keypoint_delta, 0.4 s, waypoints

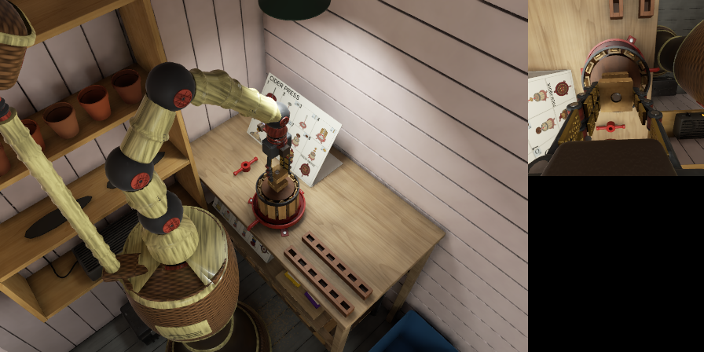R -11 1203 944, -1 100 -1, -76 -1 -65, 53. Base. Camera 1442, -4 79 61, 100 5 0

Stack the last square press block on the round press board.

R499528499513500511491501493 B500500500
